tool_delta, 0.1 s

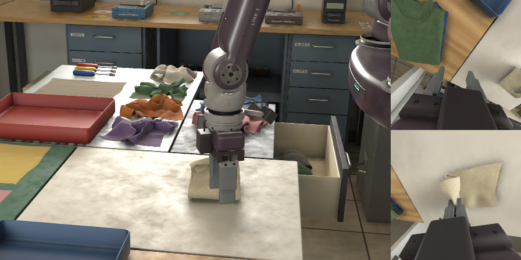R 57 573 1332, -3 96 -29, 12 29 95, 8. L 56 483 1009, 0 100 0, -23 0 97, 54. Base. Camera 1456, 1 34 94, 100 -2 0

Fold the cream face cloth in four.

R501521499510500500498 L500500500 B500500500
